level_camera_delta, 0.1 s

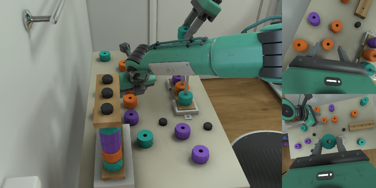R 135 367 821, -53 85 -5, -9 0 100, 46. L -40 549 756, -18 85 50, 95 0 33, 64. Base. Camera 616, -1 59 80, 100 2 0

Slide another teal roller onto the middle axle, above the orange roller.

R502500497499501500490 L497499503500499500500 B500500500
